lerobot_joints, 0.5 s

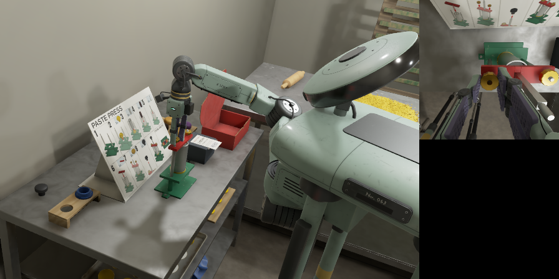R joints 59 107 -70 99 -69 106 26, 693 -49 1011, 0 1 -100, 34 -94 -1, 27. Torso joints 609. Base. Camera -138 836 1654, 54 -70 -46, -74 -66 13
{"j1.pos": 58.7, "j2.pos": 107.3, "j3.pos": -70.3, "j4.pos": 98.5, "j5.pos": -68.8, "j6.pos": 105.7, "j7.pos": 26.0, "grip.pos": 23, "t1.pos": 609.3, "forward.pos": 0.0, "left.pos": 0.0, "turn_left.pos": 0.0}

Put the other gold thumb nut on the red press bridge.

{"j1.pos": 59.1, "j2.pos": 106.6, "j3.pos": -71.3, "j4.pos": 99.7, "j5.pos": -69.6, "j6.pos": 104.7, "j7.pos": 27.0, "grip.pos": 19, "t1.pos": 609.3, "forward.pos": 0.1, "left.pos": -0.1, "turn_left.pos": 0.0}
